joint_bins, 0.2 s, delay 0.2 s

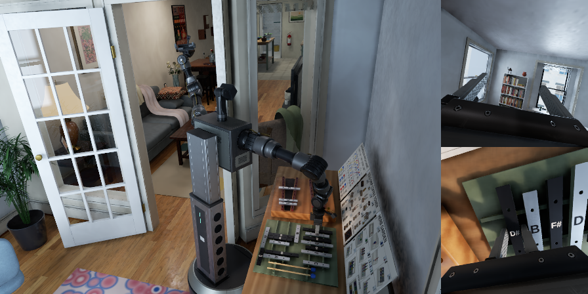R joints 58 89 -113 103 -35 -10 -25, 237 -601 24, 0 0 -100, -84 -54 0, 28. L joints 125 50 -5 55 -58 81 140, 175 491 1028, -63 -71 33, -75 66 -3, 110. Torso joints 803. Base. Camera -1086 -1409 1241, 57 71 -40, 76 -64 -6

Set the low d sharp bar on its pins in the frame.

128 128 128 128 128 128 128 27 128 128 128 128 128 128 128 255 128 128 128 128
